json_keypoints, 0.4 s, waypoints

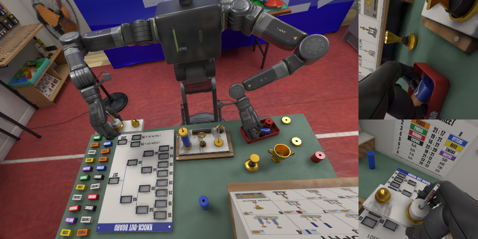R 448 -325 1115, 0 30 -95, 100 0 0, 50, tips 15 14 125, 21 79 125, 4 79 125, -12 79 122, -28 78 109. L 390 261 888, 6 53 -84, -99 12 0, 35, tips 13 -22 124, 24 -75 126, 6 -69 124, -10 -40 61, -22 -40 56. Base. Camera 828 28 1641, -59 -15 -80, -1 98 -18
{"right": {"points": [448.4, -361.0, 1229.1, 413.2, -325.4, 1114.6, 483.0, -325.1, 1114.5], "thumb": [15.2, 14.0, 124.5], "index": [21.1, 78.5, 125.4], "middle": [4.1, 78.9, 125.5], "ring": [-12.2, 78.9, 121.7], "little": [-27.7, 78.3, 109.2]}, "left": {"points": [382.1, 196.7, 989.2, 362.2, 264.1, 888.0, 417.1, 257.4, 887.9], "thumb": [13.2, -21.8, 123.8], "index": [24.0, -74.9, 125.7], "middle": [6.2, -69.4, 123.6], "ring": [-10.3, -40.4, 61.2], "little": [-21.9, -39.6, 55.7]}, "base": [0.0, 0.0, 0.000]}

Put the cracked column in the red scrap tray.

{"right": {"points": [449.4, -361.1, 1230.7, 421.4, -325.5, 1116.2, 476.3, -325.1, 1116.1], "thumb": [17.0, 57.0, 110.5], "index": [20.0, 55.6, 120.4], "middle": [5.1, 67.0, 122.5], "ring": [-11.7, 73.1, 120.8], "little": [-27.3, 75.4, 109.3]}, "left": {"points": [381.9, 197.5, 989.0, 352.3, 265.8, 887.7, 426.7, 256.7, 887.5], "thumb": [17.3, -11.0, 124.0], "index": [24.0, -75.3, 125.7], "middle": [6.0, -85.9, 125.8], "ring": [-10.3, -40.0, 65.6], "little": [-20.9, -39.6, 59.7]}, "base": [0.1, -0.2, 0.000]}
